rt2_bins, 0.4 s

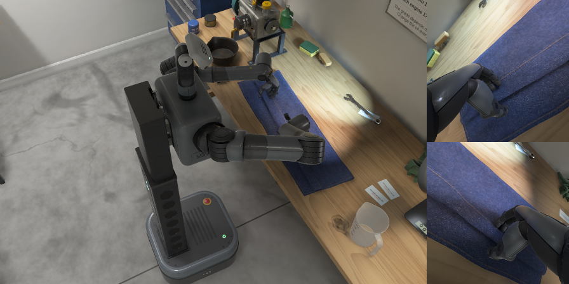R 506 -111 31, -37 2 -93, 93 -7 -37, 51, tips 17 13 123, 27 80 124, 6 80 124, -16 80 121. L 545 253 32, -37 3 -93, -93 6 37, 50, tips 17 -14 123, 27 -80 125, 6 -80 124, -16 -80 121. Base. Camera -267 -997 1577, 23 56 -80, 92 -40 -2

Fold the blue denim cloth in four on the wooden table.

0 117 128 128 128 128 128 121 128 128 128 128 128 128 128 128 128 128 128 128 114 129 128 128 128 128 122 128 128 128 128 128 128 128 128 128 128 128 128 128 128 128
